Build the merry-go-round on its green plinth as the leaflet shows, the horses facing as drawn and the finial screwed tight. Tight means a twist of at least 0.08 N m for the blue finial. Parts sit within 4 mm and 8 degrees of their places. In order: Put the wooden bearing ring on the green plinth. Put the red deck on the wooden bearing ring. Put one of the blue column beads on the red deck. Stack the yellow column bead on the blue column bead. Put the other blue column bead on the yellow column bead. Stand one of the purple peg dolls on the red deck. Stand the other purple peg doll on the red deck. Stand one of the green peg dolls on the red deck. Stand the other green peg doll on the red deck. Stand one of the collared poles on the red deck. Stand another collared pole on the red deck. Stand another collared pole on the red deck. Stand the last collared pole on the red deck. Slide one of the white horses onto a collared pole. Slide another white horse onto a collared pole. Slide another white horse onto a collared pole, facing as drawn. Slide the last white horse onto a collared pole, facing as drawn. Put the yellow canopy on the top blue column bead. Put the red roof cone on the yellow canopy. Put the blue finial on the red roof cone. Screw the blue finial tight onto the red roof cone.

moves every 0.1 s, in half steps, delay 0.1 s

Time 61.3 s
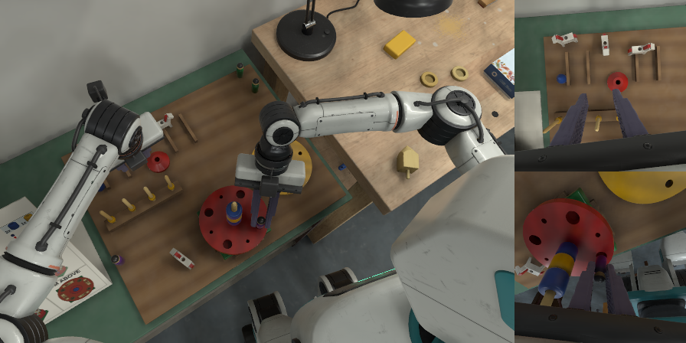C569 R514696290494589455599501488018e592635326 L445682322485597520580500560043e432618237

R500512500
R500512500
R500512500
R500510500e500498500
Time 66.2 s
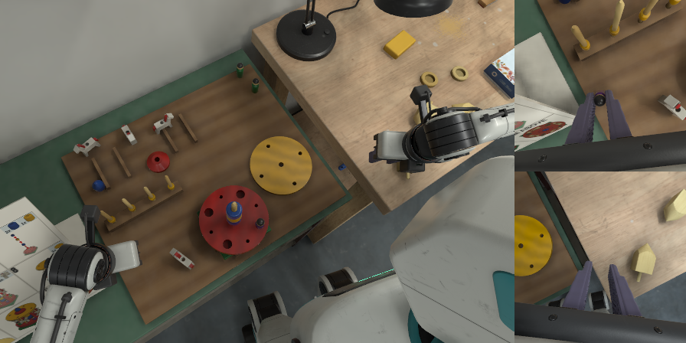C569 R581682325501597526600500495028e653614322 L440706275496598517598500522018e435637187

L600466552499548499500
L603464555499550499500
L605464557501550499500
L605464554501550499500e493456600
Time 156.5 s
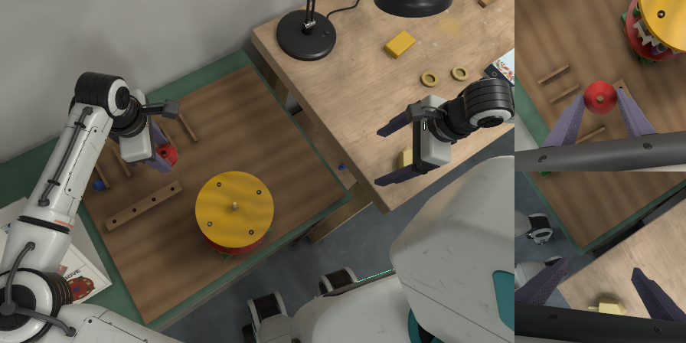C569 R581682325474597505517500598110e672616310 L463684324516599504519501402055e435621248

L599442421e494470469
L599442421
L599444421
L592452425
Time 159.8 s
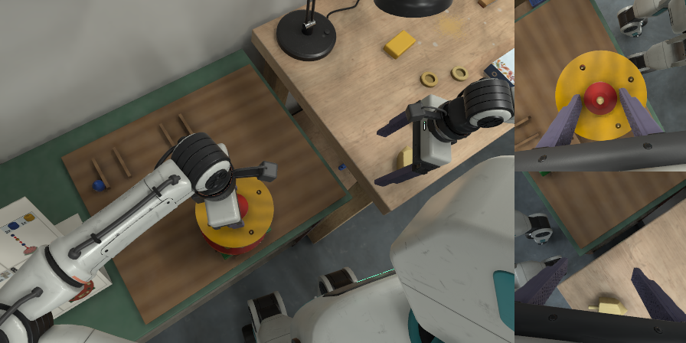C569 R581682325474597505517500598110e672616310 L499677295517598503519500402065e434616241

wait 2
L493474499
L479452501501498501469
L439460513500492503500
L398482525497488506500
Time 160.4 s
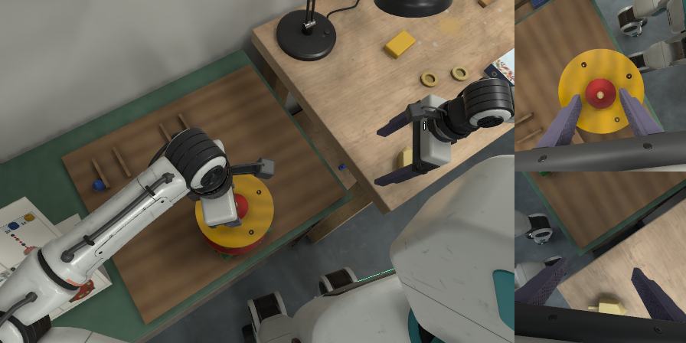C569 R581682325474597505517500598110e672616310 L497672295517599504520500402065e433615239

L378512534497484508500e489516469
L374536535499484510500e492516475
L373546534499484510500e493518482
L371548535497482508500e496518493
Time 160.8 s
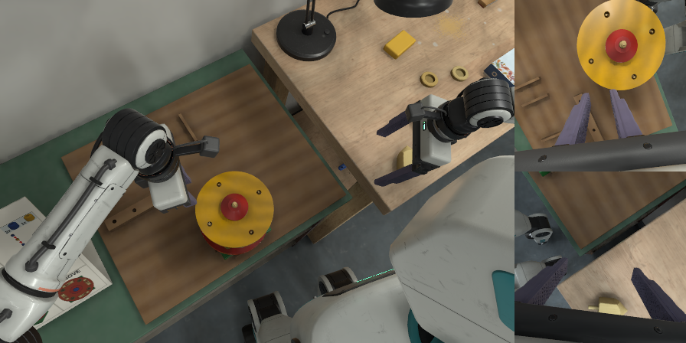C569 R581682325474597505517500598110e672616310 L473673301512599504530500405034e431618233

L371548535497482508500e499514504
L373548537497484511500
L373548537497484511500
L374550535499484510500
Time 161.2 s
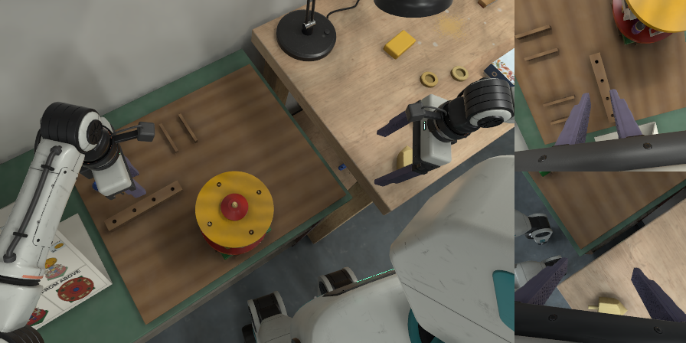C569 R581682325474597505518500598110e672616310 L445683309507600502542499409034e431622233

L388560533499486510500
L408570527497488508500
L442570518500492506500e507520530
L473562510501496504500e504512513
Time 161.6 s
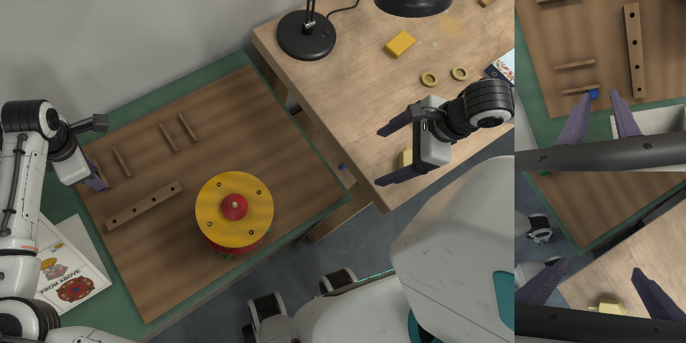C569 R581682325474597505518500598110e672616310 L421696315502600499552498415034e432626242

L492538503e501506504
Le499508499
hold
hold
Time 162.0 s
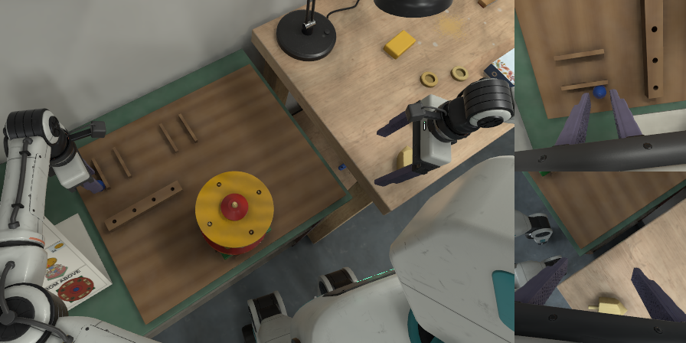C569 R581682325474597505517500598110e672616310 L417705316500600500553500415034e433628244

L500518500
L500534500
L500540500
L499536501
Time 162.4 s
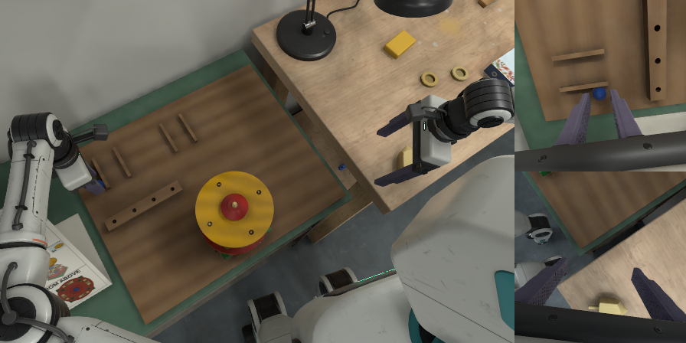C569 R581682325474597505517500598110e672616310 L417708316500600500553500415034e433630244

L500524500
L501510501500500500484
L501502501
hold
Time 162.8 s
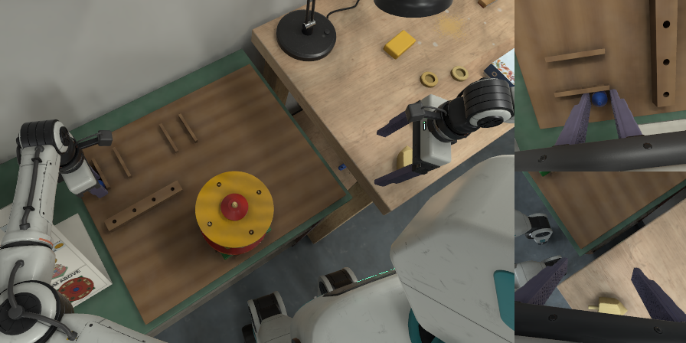C569 R581682325474597505517500598110e672616310 L417714317500600500553500415034e433632245

L500500500
hold
hold
L500496500
L500474500500500500490
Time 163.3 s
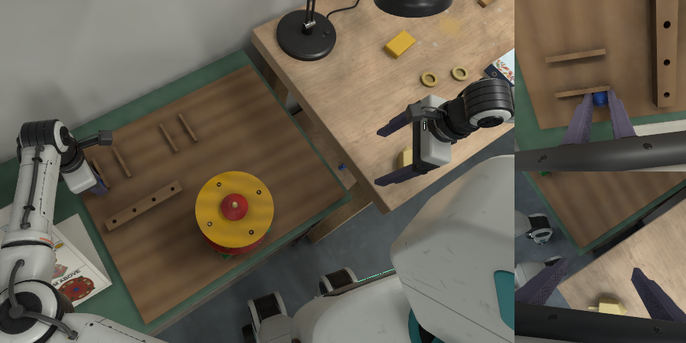C569 R581682325474597505517500598110e672616310 L417714317500600500553500415025e433632245

L504446499500498500500e499472493
L517416494500488500500
L533394490500476500500
L561396484499460499500
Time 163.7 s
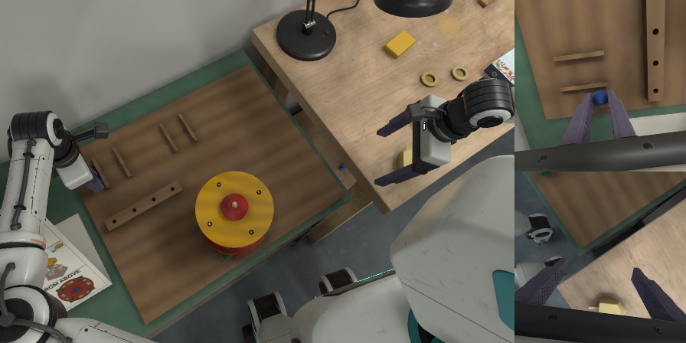C569 R581682325474597505517500598110e672616310 L419703316500600500557500418025e433627243

L585412477499444499500
L605434472499430499500
L616452466497422497500e500476486
L622460466497418497500e503472492
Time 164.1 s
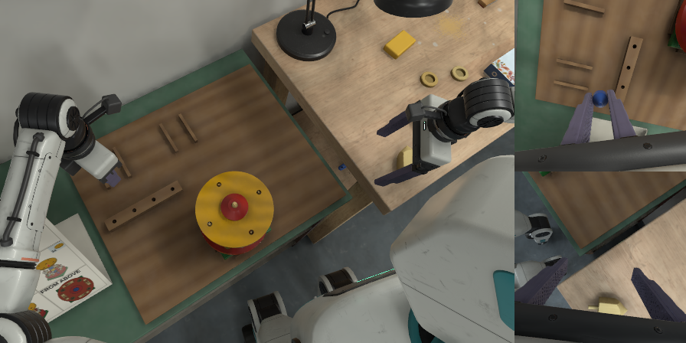C569 R581682325474597505517500598110e672616310 L436683312499600501584501447025e431621236

L623460467499418499500
L623460467499418499500
L623460467499418496500
L623462467499416496500
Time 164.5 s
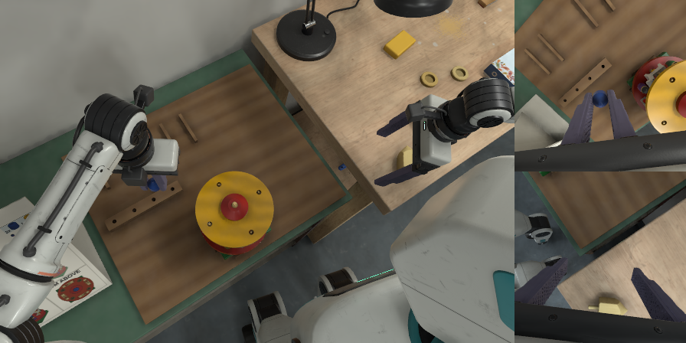C569 R581682325474597505517500598110e672616310 L462674304498600501600502506025e432615236

L623462467499418496500e524456535
L620464467500420497500e531446537
L609470470500428497500
L575500479497450497500
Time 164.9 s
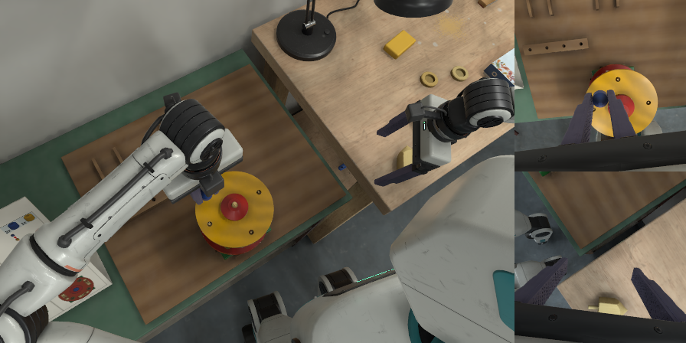C569 R581682325474597505517500598110e672616310 L488665297499600501578500563025e437606243

L541528490497474497500
L517526497499490496500
L504510499500496497500
hold
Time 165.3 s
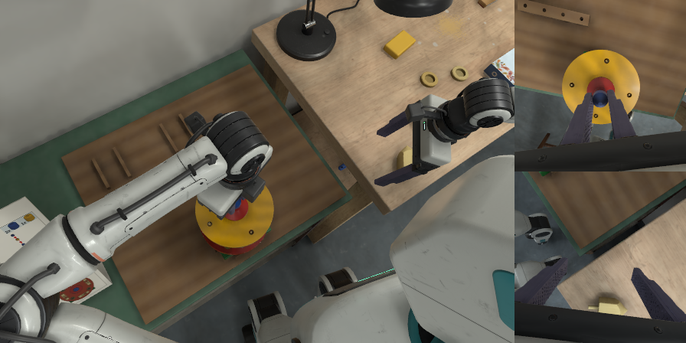C569 R581682325474597505517500598110e672616310 L499668295500600500560500580025e441603248

hold
L501500501
L501502501
L503506503
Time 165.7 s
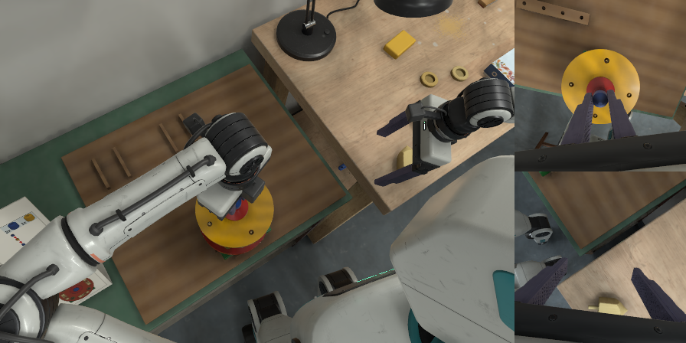C569 R581682325474597505517500598110e672616310 L499668295500600500560500580025e440603248

L501510501
L500510500
L500510500
L500512500
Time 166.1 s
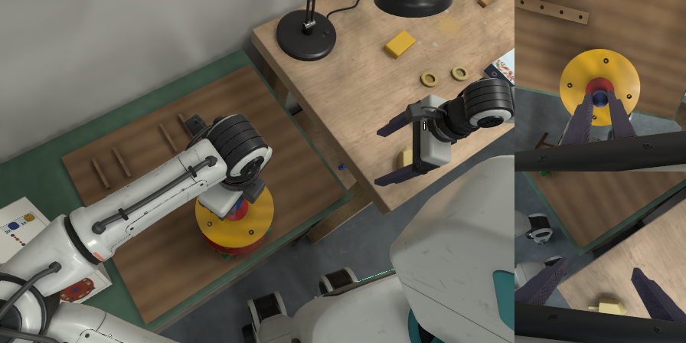C569 R581682325474597505517500598110e672616310 L499670295500600500560500580025e440604248

L501510501
hold
hold
L501502501500530500500
L501502501500564500500e499504501
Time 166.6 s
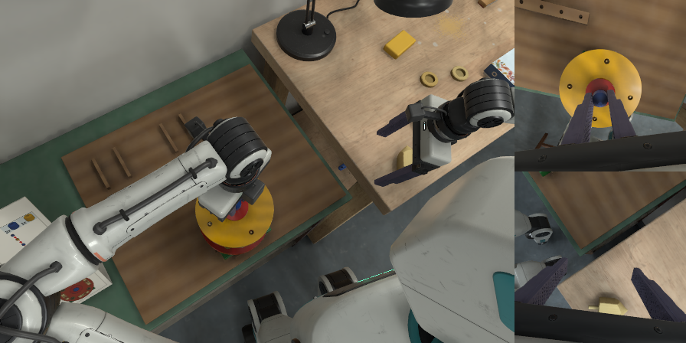C569 R581682325474597505517500598110e672616310 L499671295500600500560500580025e440604248

L501502501500588500500
L501502501500604500500
L501502501500610500500
L501502501501610499500e496518504
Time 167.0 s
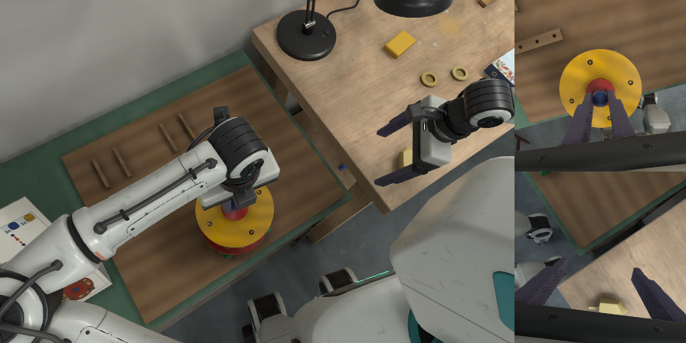C569 R581682325474597505517500598110e672616310 L499671295500600500595500531025e440607249

L501502501501610499500
L501502501500612500500
L501502501500612500500e500510506
L503502500500612500500
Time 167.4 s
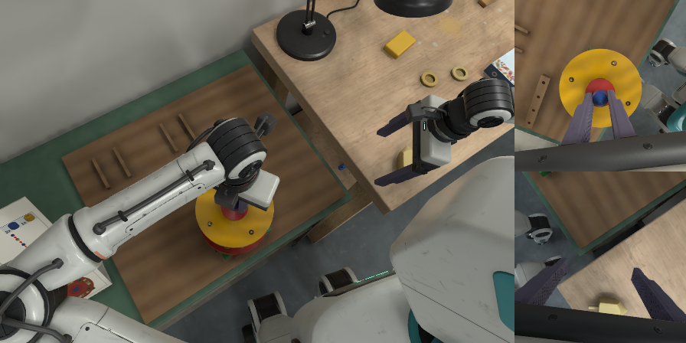C569 R581682325474597505517500598110e672616310 L499671295500600500587500450025e439611251

L503502500500612500500
L503502500500612500500
L503502500499612499500e499512504
L503502500499612499500
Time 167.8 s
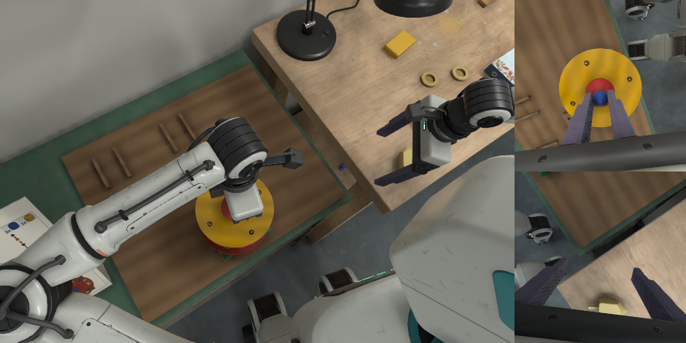C569 R581682325474597505517500598110e672616310 L499671295499600500520500402025e439614252

L503502500500610500500
L503502500501612499500
L503502500499612499500e499512504
L503502500499612499500
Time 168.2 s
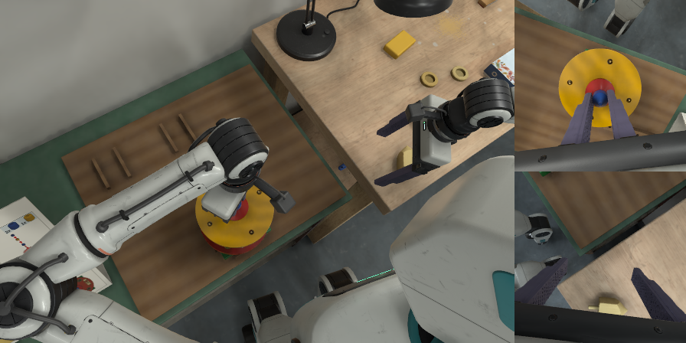C569 R581682325474597505517500598110e672616310 L499671295500600500441500420025e438617253

L503502500500612500500
L503502500500610500500e499516504
L503502500499610499500
L503502500499610499500e499508501
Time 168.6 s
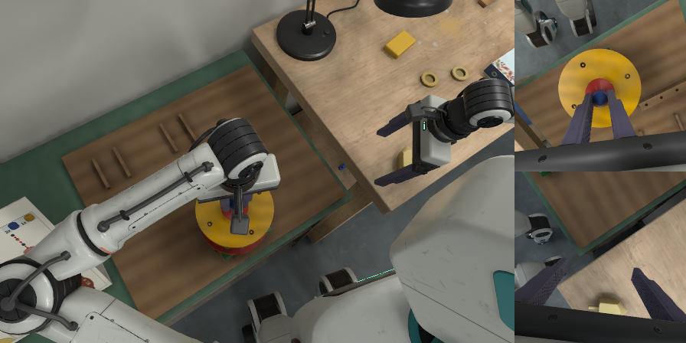C569 R581682325474597505517500598110e672616310 L499671295499600500400499490025e438619254

L503502500500596500500
L503502500500576500510
L503502500499544499500
hold
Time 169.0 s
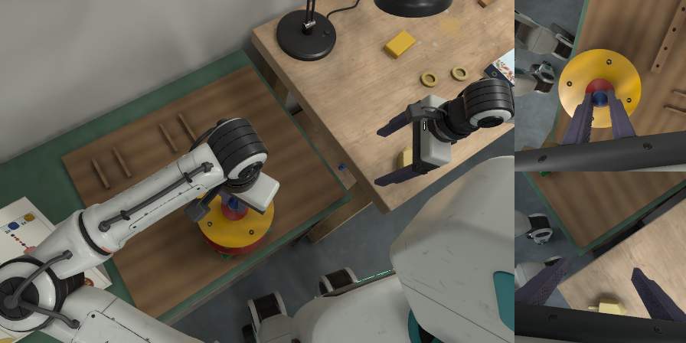C569 R581682325474597505517500598110e672616310 L499671295499600500418499557025e438621255

hold
hold
hold
L500500500500496500500
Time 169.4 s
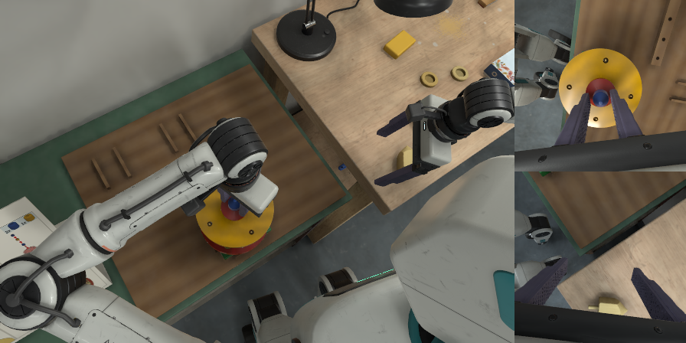C569 R581682325474597505518500598110e672616310 L500672295500600500422500562035e439622255

L500500500500470500500
L500500500500438500500
L500500500500412500500
L500500500500396500500e499484493
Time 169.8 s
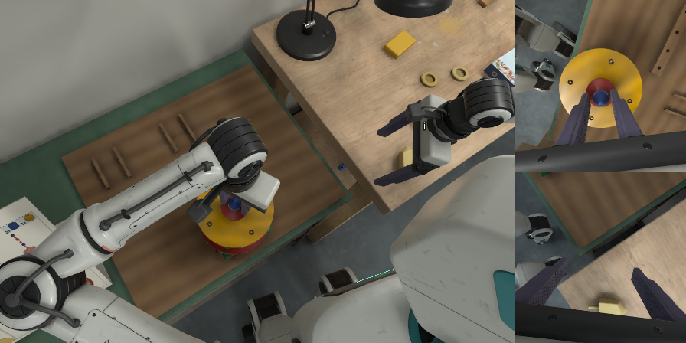C569 R581682325474597505517500598110e672616310 L500672295500600500409500542035e439622255

L497498500500390500500
L499498499500388500500
L500500500500386500500e501486496
L500500500500386500500
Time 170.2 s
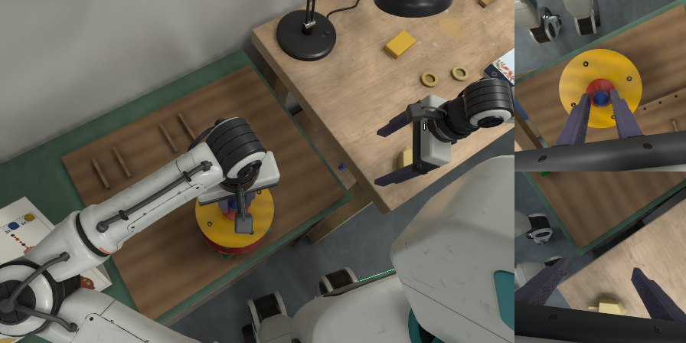C569 R581682325474597505517500598110e672616310 L499671295500600500407500462035e438619253

L500500500500388500500
L500500500499388501500e503482497
L500500500499388501500
L501500501500386500500
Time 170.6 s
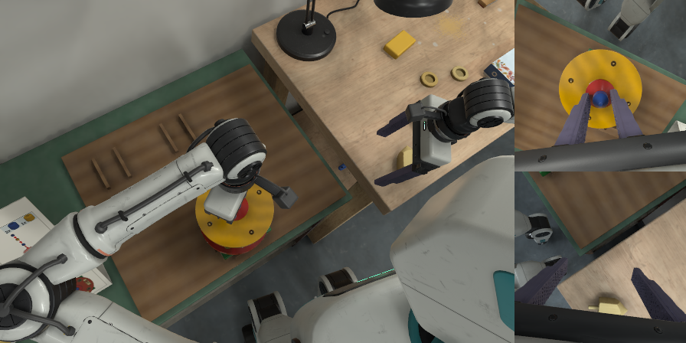C569 R581682325474597505517500598110e672616310 L499672295500600500469500405035e438615252

L500500500500386500500e501482493
L499500499500388500500
L500500500500388500500
L500500500500388500500
